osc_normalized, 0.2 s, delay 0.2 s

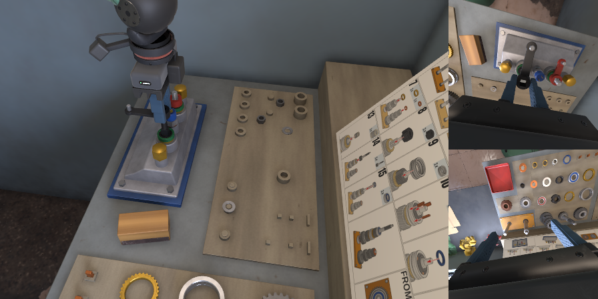R 633 -105 400, 0 0 -100, 0 100 0, 110. L 576 583 155, 0 0 -100, 8 100 0, 26. Base. Camera 710 112 601, -2 65 -76, 100 6 2

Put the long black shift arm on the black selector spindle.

[0.000, 0.000, 0.000, 0.000, 0.000, 0.000, -1.00, -0.002, -0.001, -0.074, 0.000, 0.000, 0.000, 1.00, 0.000, 0.000, 0.000]
